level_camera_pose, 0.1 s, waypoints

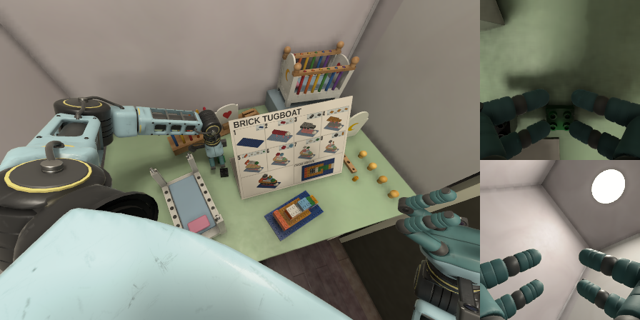R 264 190 68, -37 -85 38, 75 -51 -42, 34, tips 19 -25 109, 19 25 109, -19 25 110, -19 -25 110. L -99 656 417, 0 100 0, -24 0 97, 19, tips 19 18 109, 19 -17 109, -19 -17 109, -19 17 108. Base. Head 29 57. Camera 660, 0 84 54, 100 0 0
R566548267463415538575449458034t500500500i500500500m500500500r500500500 L475664354500600500476500597019t500500500i500500500m500500500r500500500 B500500500 E500500

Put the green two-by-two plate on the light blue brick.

R566548267463415538575449459033t500500501i500500501 L475665354500600500477500597020t500501500i500499500 E499500
